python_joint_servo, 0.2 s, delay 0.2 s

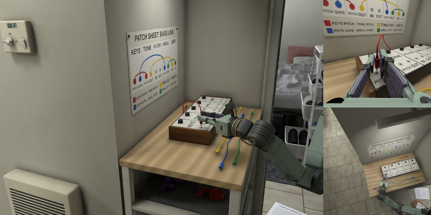R joints -106 27 21 112 92 79 40, 478 484 102, 99 11 -5, 11 -99 1, 11. Torso joints 610. Base. Camera -280 1149 484, 80 -50 -32, -54 -84 -3
arm.servo_j([-1.852, 0.479, 0.359, 1.955, 1.609, 1.387, 0.704])
arm.gripper.move(0.011)
torso.move(0.610)
base.move(0.000, 0.000, 0.000)

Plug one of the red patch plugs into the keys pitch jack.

arm.servo_j([-1.852, 0.463, 0.361, 1.950, 1.612, 1.388, 0.725])
arm.gripper.move(0.000)
